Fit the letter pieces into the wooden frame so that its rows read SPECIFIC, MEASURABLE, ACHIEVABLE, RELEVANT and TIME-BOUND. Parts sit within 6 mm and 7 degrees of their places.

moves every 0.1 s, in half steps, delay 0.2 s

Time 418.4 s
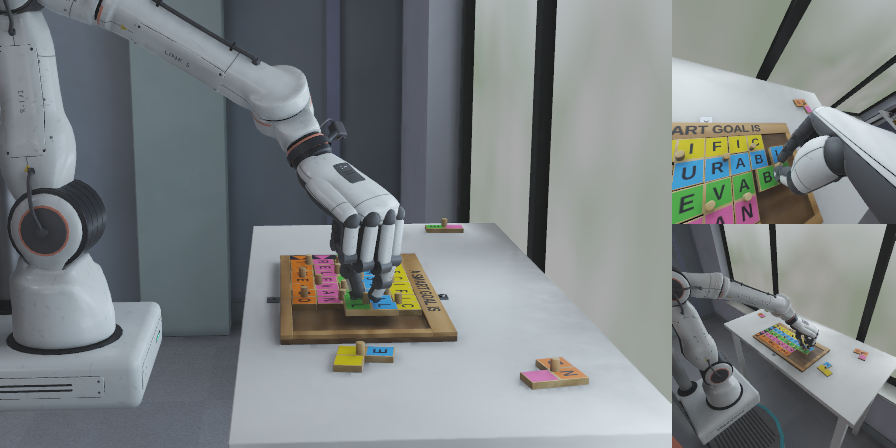C512 R510599592501600501580500440000t519553676i523581678m509564592r486560581l469558574e386491613

R500508500
R502506502
R502502502
R502502502
R500504500
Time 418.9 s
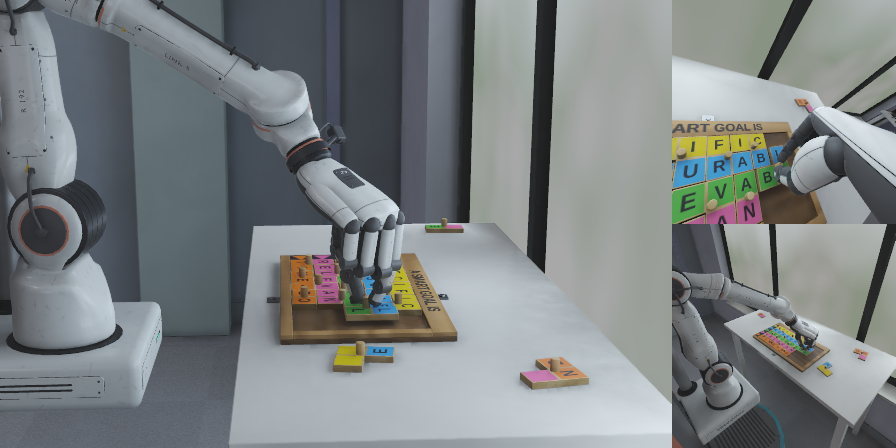C512 R510601592501600502580500440000t519553676i523581678m509564592r486560581l469558574e387491613

R500504500
R500504500
R500504500
hold
hold
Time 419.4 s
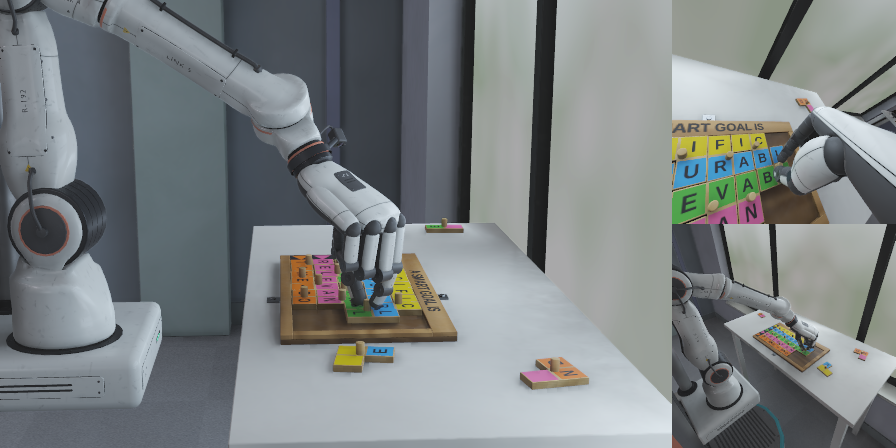C512 R510602592501600502580500440000t519553676i523581678m509564592r486560581l469558574e388490613

hold
Rt500503499i500497499
Rt499500500i500499500
Rt500499500i500501500
Rt500498500i500502500
Rt501498500i500503500
Rt500497500i499503500
